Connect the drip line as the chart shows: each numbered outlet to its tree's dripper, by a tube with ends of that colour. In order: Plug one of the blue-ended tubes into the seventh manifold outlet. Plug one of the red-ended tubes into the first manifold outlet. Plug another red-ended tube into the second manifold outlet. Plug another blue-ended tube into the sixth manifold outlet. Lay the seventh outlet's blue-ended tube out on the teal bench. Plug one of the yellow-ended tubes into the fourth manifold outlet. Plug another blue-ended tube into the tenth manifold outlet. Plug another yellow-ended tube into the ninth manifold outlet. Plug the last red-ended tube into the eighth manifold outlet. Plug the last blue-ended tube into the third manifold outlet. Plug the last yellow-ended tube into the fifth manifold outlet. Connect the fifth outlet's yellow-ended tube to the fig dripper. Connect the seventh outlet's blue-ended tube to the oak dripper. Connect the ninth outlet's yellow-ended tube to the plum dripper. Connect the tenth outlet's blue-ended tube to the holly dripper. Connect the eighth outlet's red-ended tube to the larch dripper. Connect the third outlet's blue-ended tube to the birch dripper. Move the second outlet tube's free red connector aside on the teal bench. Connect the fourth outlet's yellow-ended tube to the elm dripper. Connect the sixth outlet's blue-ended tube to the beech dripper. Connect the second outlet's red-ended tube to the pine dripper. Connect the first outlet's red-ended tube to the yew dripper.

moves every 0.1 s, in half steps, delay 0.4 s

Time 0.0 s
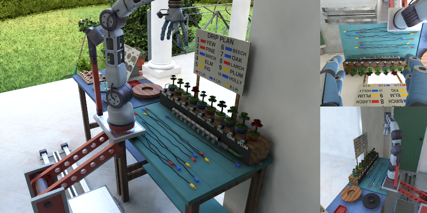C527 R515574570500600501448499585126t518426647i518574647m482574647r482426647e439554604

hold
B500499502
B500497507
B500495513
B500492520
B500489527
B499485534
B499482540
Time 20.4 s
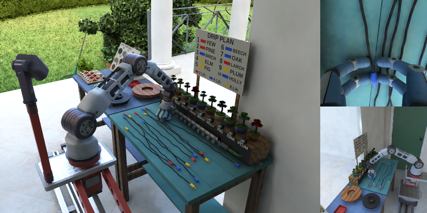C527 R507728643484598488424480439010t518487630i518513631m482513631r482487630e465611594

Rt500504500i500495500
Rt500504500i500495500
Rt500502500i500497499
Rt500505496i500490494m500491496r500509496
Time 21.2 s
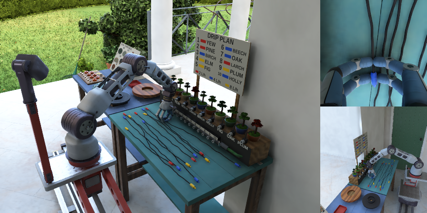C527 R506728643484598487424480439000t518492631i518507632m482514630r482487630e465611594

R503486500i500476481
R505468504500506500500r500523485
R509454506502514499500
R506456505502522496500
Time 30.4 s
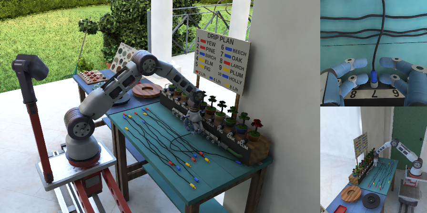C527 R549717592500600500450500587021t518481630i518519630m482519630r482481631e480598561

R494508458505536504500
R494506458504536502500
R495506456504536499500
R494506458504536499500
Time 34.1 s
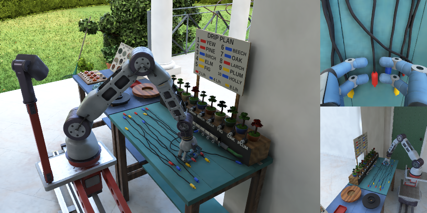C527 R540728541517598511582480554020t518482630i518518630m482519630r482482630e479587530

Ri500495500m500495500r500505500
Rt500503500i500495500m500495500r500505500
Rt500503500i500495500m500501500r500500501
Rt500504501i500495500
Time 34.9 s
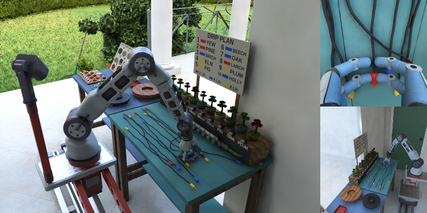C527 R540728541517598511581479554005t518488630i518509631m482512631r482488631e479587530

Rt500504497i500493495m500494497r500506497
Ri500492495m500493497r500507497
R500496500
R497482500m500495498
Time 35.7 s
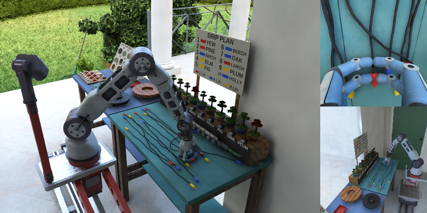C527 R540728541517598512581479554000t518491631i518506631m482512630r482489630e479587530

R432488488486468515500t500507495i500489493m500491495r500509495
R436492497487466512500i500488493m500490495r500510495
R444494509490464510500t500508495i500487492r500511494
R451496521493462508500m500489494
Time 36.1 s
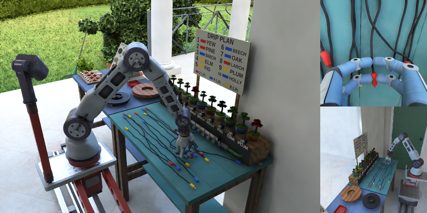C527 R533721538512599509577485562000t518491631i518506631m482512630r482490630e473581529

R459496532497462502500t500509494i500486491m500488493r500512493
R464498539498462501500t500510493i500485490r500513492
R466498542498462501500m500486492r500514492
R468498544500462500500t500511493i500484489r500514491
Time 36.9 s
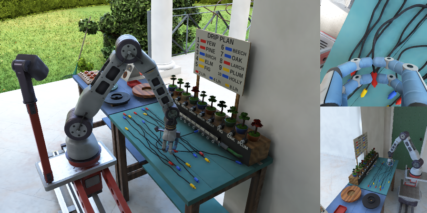C527 R511718545500600500535500594000t518491631i518506631m482512630r482490630e463574536

R491500512500490500500i500480485m500482488r500519488
Rt500514490i500479485m500481488
Ri500479484m500480487r500520487
Rt500515489i500478483r500521486
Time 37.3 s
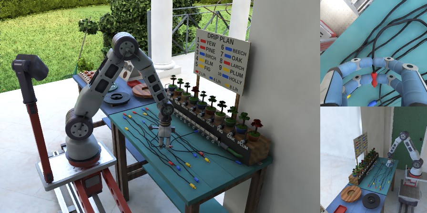C527 R505718553500600500511500599000t518492631i518505631m482512630r482490630e460573541

Ri500477483m500479486
Rt500516488i500477482m500478485r500522485
Ri500476481r500523484
Rm500477484
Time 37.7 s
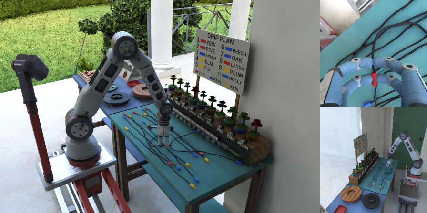C527 R504718555500600500506500600000t518492631i518505631m482512630r482490630e459573542

hold
hold
hold
hold
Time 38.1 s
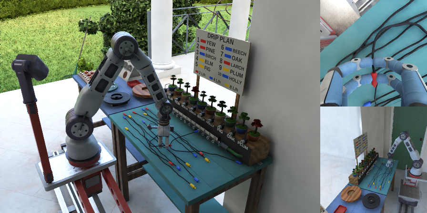C527 R504718555500600500506500600000t518492631i518505631m482512630r482490630e459573541

hold
hold
R507498512500496500500
R515494527500490500500
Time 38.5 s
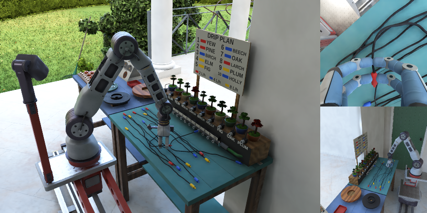C527 R504718555500600500506500600000t518492631i518505631m482512630r482490630e459573541

R528490549500482500500
R540488568500476500500
R546488583500472500500
R545486588500470500500
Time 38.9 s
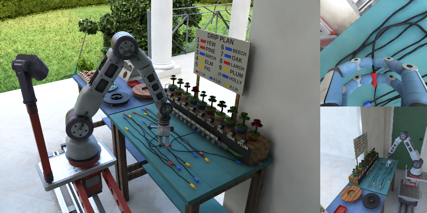C527 R504717555500600500505500600000t518492631i518505631m482512630r482490630e460573542

R538486596500470500500
R529488600502472499500
R519490603502474499500
R509492603502476499500
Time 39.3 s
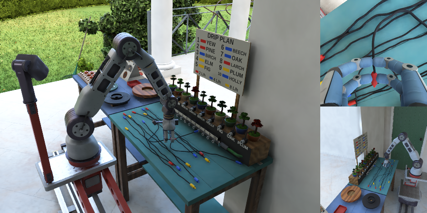C527 R512715569500600500489500599000t518492631i518505631m482512630r482490630e461575548

R497496604500478500500
R490496604501480502500
R485498605501482502500
R481500606502484499500
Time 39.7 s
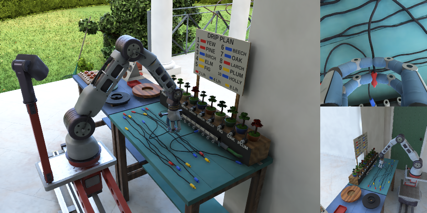C527 R519712589500600500468500595000t518492631i518505631m482512630r482490630e463580558

R473504605502488499500
R466508602
R459512600
R457516594
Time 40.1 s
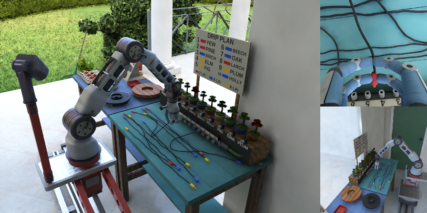C527 R518711612500600499454500589000t518492631i518505631m482512630r482490630e462585570

R475522578
R498530558501502502500
R513530535
R517524520502502499500
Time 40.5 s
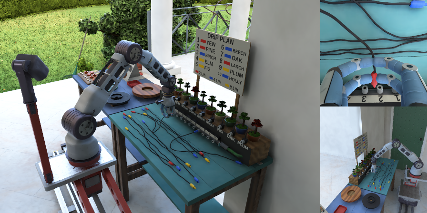C527 R511713634500600500450500586000t518492631i518505631m482512630r482490630e459591582

R512512506
R504504502
hold
hold
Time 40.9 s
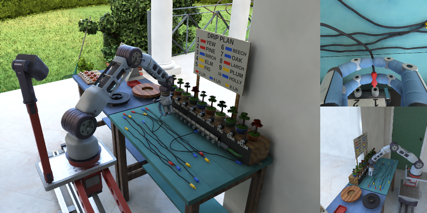C527 R509719647499600499450500587000t518492631i518505631m482512630r482490630e459600590

hold
R507502502500498500500
R515504507500496500500
R518506507
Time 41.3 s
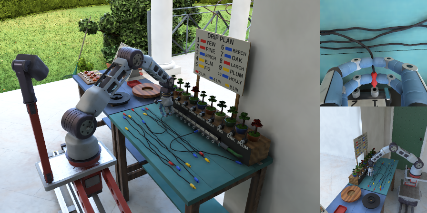C527 R511720648500600500451500587000t518492631i518505631m482512630r482490630e460601591

R515504507
R513502508
R514500509
R516500508
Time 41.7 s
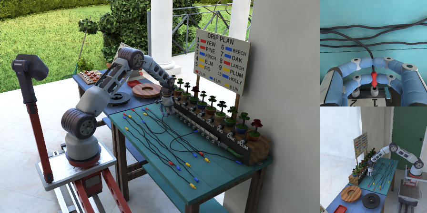C527 R512721648500600500450500586000t518492631i518505631m482512630r482490630e461603591

R516498508
hold
R509498506
hold
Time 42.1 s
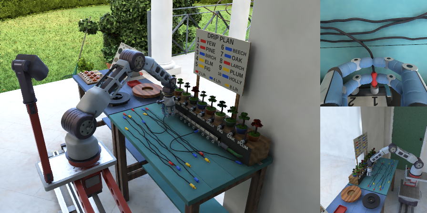C527 R514721650500600500449500586000t518492631i518505631m482511630r482490630e462605592

hold
R501498502
R499498498
R498498497
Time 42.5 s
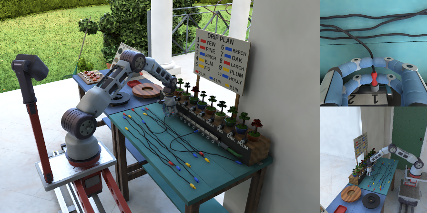C527 R516721650500600500449500586000t518492631i518505631m482512630r482490630e463606592

hold
R499500498t500517488
Rt500517487
hold
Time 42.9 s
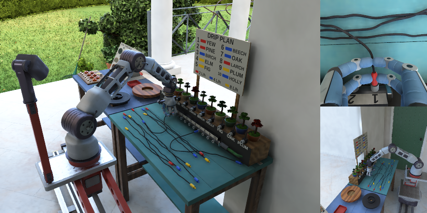C527 R516721650500600500449500586000t518492631i518505631m482512631r482490630e463606592

Rt500510491i500484487m500483488r500516489
Rt500499497i500500496m500496496r500503497
Rt500490499i500512499m500506499r500493500
Rt500489500i500514500m500507500r500491500
Rm500508501r500490501
Rt500497501i500506501m500504501r500495501
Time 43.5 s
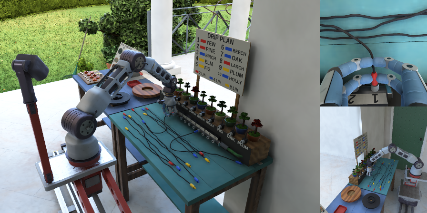C527 R516721650500600500449500586000t518492631i518506631m482512631r482490630e463606592

Ri500501500
R500498500t500501500m500499500r500501500
R497488500
R496474495
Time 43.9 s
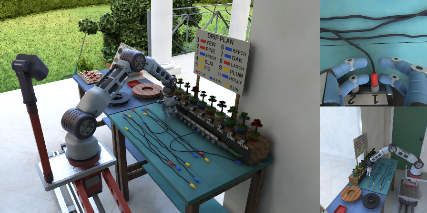C527 R515721650500600500449500586022t518481631i518518630m482519630r482481630e463605592

R497456482500506500500
R502446466500512500500
R517462443500522500500
R534488425500532500500
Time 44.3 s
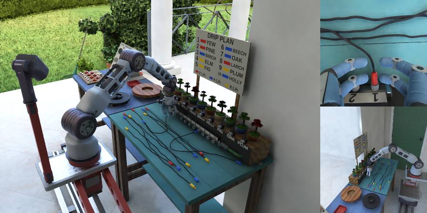C527 R515719650500600500449500586021t518481631i518519630m482519630r482481631e462605592

R543502416500536500500
R543502416502536499500
R541502418500536497500
R542504419499536498500
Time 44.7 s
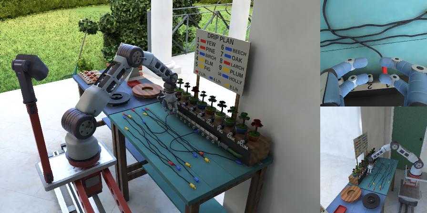C527 R517711641501600500460500592021t518482631i518519630m482518630r482481631e461597586

R542504419499536498500
R543502416499536498500
R543502416499536498500
R543504416499538498500
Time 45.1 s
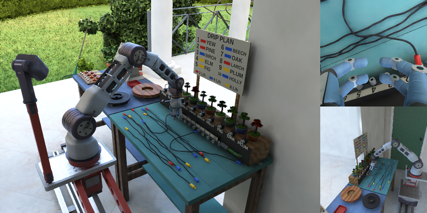C527 R526712623502600501486500599021t518482631i518519630m482518630r482481631e465593576

R544504418500538497500
R542502419500536497500
R541502418499536498500
R541504418499536498500
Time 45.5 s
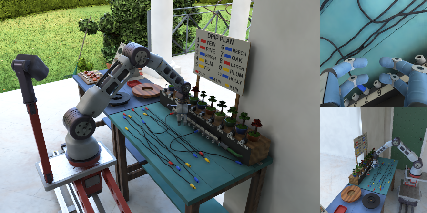C527 R535712605503600500513500599021t518482631i518519630m482518630r482481631e470591568

R544504418499536498500
R544504418499536498500
R543502416499536498500
R541502418499536498500
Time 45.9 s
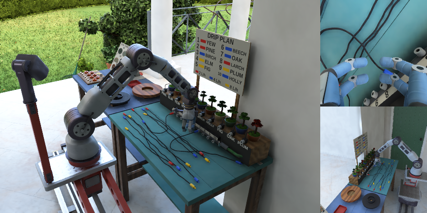C527 R544713588504600499539500592021t518482631i518519630m482518630r482481631e474590559

R542504419497536500500
R542506419497536500500
R540502423499534498500
R535502432499530498500
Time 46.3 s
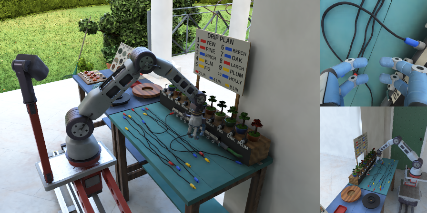C527 R553713570504600497562499578021t518482631i518519630m482518630r482481631e479592550

R526502451499522498500
R517502470499514498500
R507500485
hold
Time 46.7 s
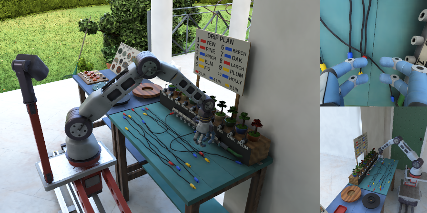C527 R561714553503600495580500560021t518482631i518519630m482518630r482481631e484595542

hold
hold
Rm500494502
hold
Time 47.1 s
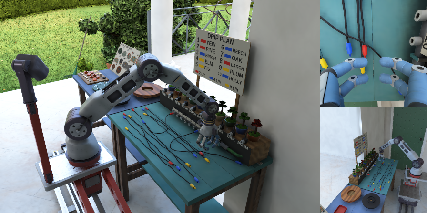C527 R564715547504600495585500552021t518482631i518519630m482518630r482481631e486597538

Rm500494502
Rm500494502
Rm500494502
Rm500494501
Rm500494501
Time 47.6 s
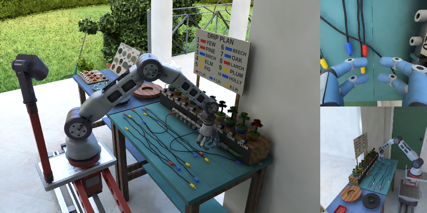C527 R564715547504600494585500552021t518482631i518519630m482514632r482481631e486596538

Rm500495502
Rm500497502
Rm500500503
Rm500502503
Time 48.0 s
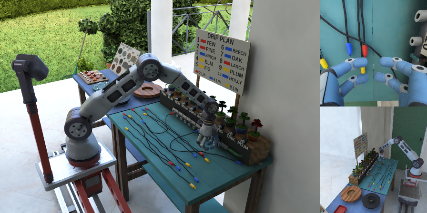C527 R564715547504600494585500552021t518482631i518519630m482507634r482481631e486596539

Rm500503504
R500502500m500503504
R502512499m500503503
R502524499m500504503
R502530499m500504503
R502528499m500504503
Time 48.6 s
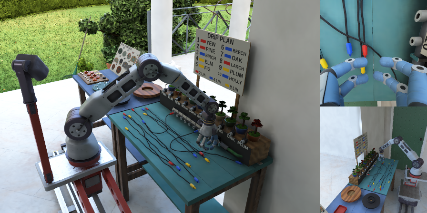C527 R564715547504600494585500552021t518482631i518519630m482506639r482481631e486596539

R502516499m500504503
hold
R500500500
Rm500501501
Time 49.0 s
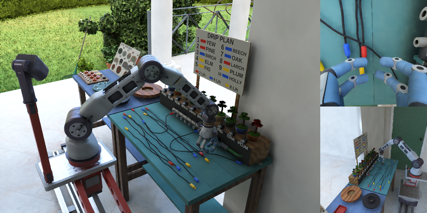C527 R564719547504600494585500552021t518482631i518519630m482511643r482481631e488599539

R500502500
R500512500
R498520501
R491518514
R481510529
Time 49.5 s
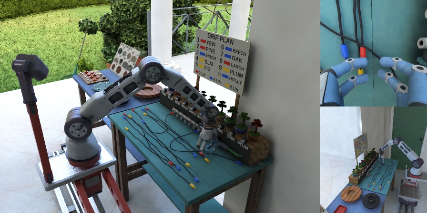C527 R564721547504600494585500552021t518481631i518519630m482515646r482481631e489600539

R476504538
R477502539
R475502541
R474500542
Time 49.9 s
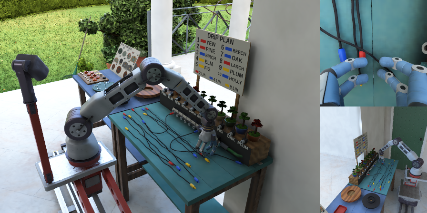C527 R563724549504600494585500552021t518481631i518519630m482515647r482481631e490601540

R472500540
R472502540
R475500541
R475500541
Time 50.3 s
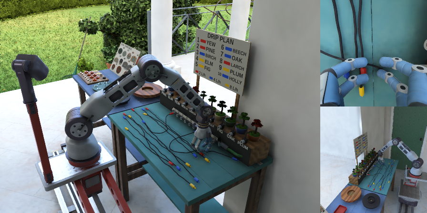C527 R558724557504600494585500552021t518481631i518519630m482515647r482481631e487599544

R479502533m500501500
R483502525
R489500513
R496500505
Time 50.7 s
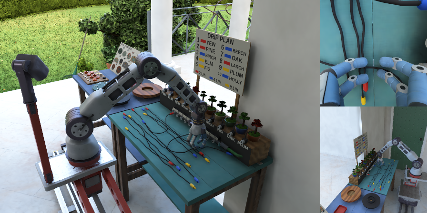C527 R552724566504600494585500552021t518481631i518519630m482514647r482481631e484597549

Rm500501501
hold
R500498500m500518500
R500490500m500524493
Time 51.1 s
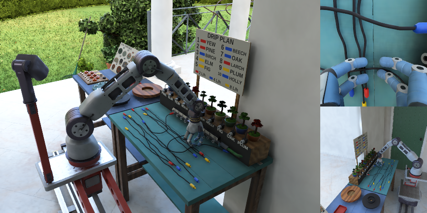C527 R549724570504600494585500552021t518481631i518519630m482515646r482481631e483597552

R502476496498500501500m500518488
R507464480498500507500m500505485
R515462459496500515500m500496490
R523480441495500524500m500492495
R526500434493500528500m500490498
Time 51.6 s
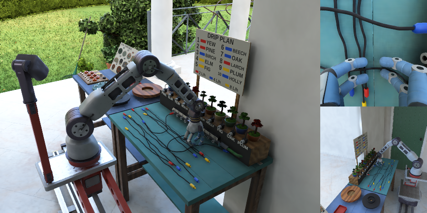C527 R550724571504600494585500552021t518481631i518519630m482527646r482481631e482596552

R522508446494498522500m500494499
R512506466497498512500m500495500
R505502484498500507500t500498500m500499500
Rt500501499i500496499m500496499r500504499
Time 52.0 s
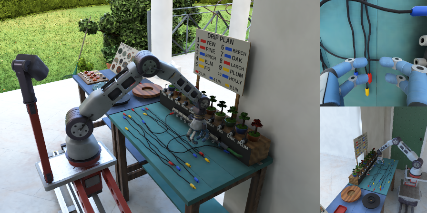C527 R552717563494599492585510552021t518481631i518519630m482529631r482481630e484597548

Rt500501500i500500501m500499500r500500501
Rt500501500i500499500m500499500r500501500
R500502500i500502500m500498500r500498500
R499510498i500501500m500498500
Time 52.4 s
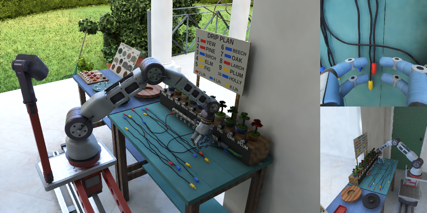C527 R555718554482598489582521553022t518481631i518519630m482522631r482482630e490603544

R497522500500502500500
R494532499500506500500
R493540498
R493538498499504498500
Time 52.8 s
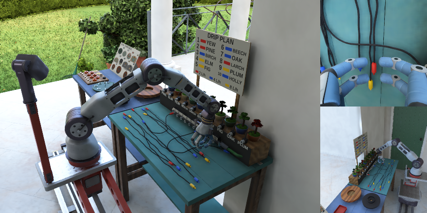C527 R555718554482598489582521552020t518482630i518518630m482520630r482482630e490604545

R494528499500504497500
R497514500
hold
hold
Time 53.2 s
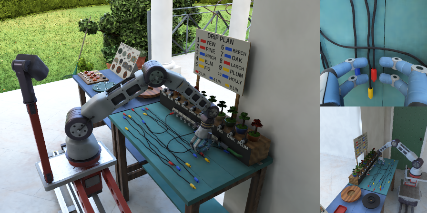C527 R554726554482598489584521550020t518482630i518518631m482519630r482481630e492606545

Rm500501501
Rt500501500i500500501m500500501r500501500
R499504498500500503500t500505500i500497501m500496501r500505500
hold
Rt500504500i500496501m500496501r500505500
Rt500503500i500496501m500496501r500505500
